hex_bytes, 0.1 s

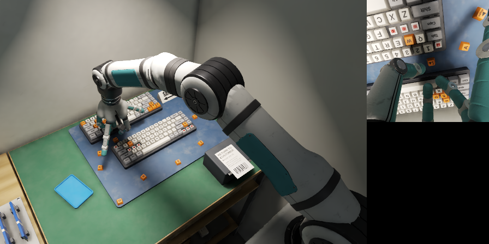R -196 825 671, -2 100 0, -88 -2 47, 26, tips 0 -20 146, 113 -37 129, 13 17 146, -13 17 145, -112 -36 129. Base. Camera 895, 4 75 65, 100 -5 0

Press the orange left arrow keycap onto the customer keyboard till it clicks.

7FA7CA7EE88D7C887BBF58007CF7FD80080080081B8288037EA8257FD800800800800800800
